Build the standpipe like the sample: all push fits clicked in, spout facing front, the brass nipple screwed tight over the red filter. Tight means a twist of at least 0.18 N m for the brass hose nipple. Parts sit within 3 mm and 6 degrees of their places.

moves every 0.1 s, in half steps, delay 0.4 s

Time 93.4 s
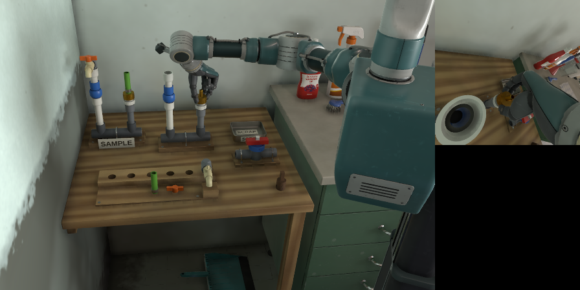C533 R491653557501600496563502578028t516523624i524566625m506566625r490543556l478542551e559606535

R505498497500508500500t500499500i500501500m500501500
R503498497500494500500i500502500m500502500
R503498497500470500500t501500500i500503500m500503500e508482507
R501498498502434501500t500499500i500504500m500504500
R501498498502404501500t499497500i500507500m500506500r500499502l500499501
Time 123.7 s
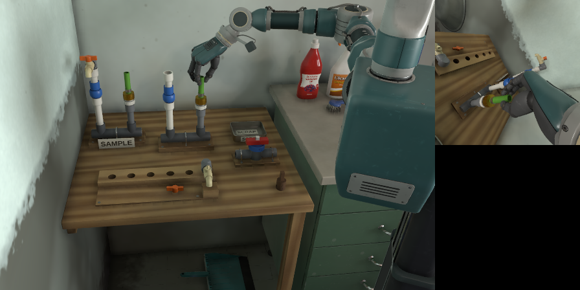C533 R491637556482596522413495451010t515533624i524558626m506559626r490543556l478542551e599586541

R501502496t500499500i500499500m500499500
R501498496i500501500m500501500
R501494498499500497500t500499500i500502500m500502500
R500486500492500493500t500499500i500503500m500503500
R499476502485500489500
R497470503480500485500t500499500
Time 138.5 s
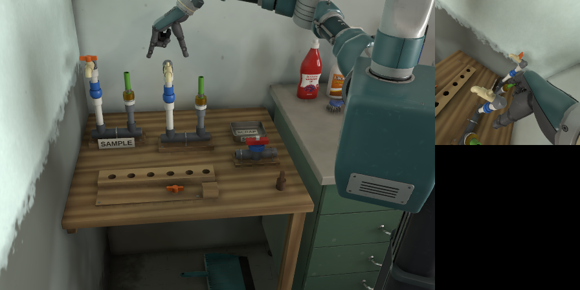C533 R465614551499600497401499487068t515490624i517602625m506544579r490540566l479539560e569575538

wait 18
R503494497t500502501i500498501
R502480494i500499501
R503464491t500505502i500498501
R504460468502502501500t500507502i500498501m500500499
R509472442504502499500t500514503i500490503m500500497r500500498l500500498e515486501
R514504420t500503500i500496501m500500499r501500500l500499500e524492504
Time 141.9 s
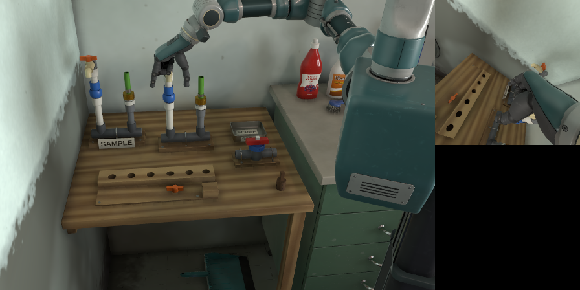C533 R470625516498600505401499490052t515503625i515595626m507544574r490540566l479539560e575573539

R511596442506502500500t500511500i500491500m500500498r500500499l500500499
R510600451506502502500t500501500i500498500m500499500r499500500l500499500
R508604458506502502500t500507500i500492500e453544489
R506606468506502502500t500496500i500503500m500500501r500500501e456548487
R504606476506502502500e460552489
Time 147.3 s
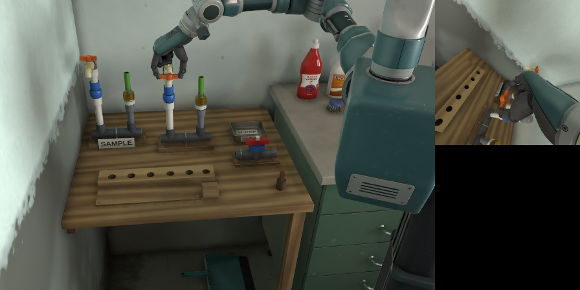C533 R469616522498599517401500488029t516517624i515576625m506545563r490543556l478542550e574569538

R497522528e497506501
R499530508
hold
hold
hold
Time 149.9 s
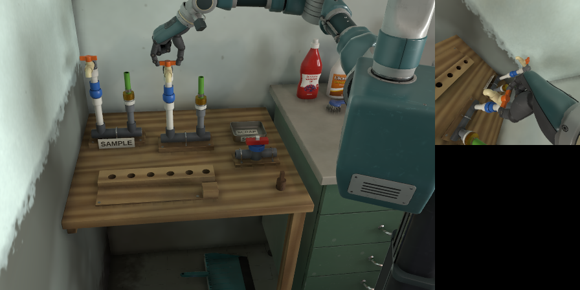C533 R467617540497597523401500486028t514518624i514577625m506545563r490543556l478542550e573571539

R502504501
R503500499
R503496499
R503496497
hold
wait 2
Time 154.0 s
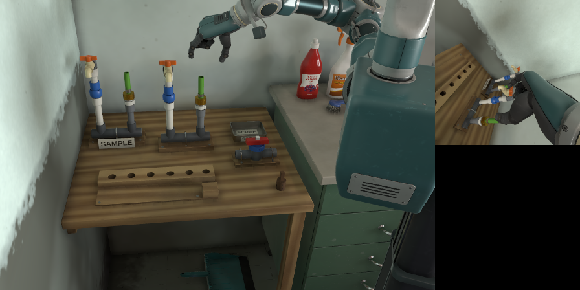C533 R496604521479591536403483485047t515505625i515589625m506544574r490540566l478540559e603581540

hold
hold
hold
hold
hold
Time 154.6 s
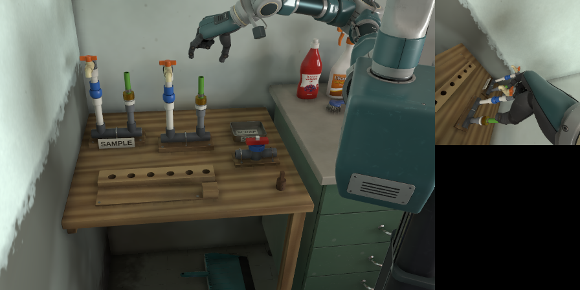C533 R496604521479591536403484485047t515505625i515589625m506544574r490540566l478540559e603581540

done
